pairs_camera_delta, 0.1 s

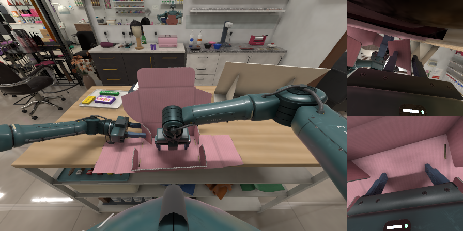R -4 132 521, -1 59 81, 100 -2 3, 101. L -131 69 544, 97 13 19, -5 -67 74, 38. Base. Head 0 41. Camera 1298, 0 -75 -66

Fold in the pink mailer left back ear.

R: position x=+1 y=+9 z=+8 rotation rx=-0.4 ry=+0.0 rz=+0.1 grip=+1 | L: position x=-15 y=-2 z=+3 rotation rx=-0.1 ry=+0.0 rz=+0.0 grip=+16 | base forward=+0 left=+0 turn_left=+0.0 | head pan=-0.1 tilt=+0.0
